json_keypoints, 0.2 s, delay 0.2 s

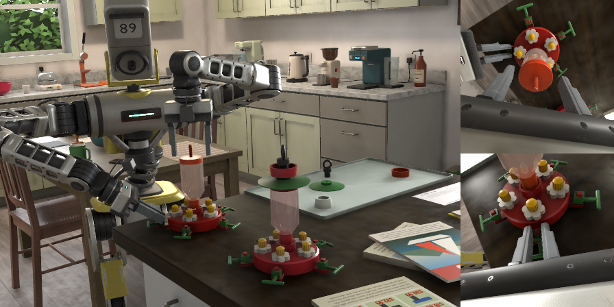R 426 -43 32, 19 80 -57, 97 -23 0, 15. L 442 44 191, 1 0 -100, 41 91 0, 71. Base. Camera 1742 -346 486, -91 34 -22, 36 93 -5
{"right": {"points": [404.0, -138.9, 100.9, 409.4, -39.1, 32.3, 443.3, -46.9, 32.4]}, "left": {"points": [440.7, 44.8, 311.0, 460.7, 86.2, 191.1, 423.5, 2.6, 191.0]}, "base": [0.0, 0.0, 0.000]}

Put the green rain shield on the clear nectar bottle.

{"right": {"points": [404.0, -138.8, 100.9, 416.5, -40.6, 32.3, 436.3, -45.2, 32.4]}, "left": {"points": [426.0, 99.2, 322.6, 432.7, 129.4, 202.6, 422.3, 68.9, 202.5]}}
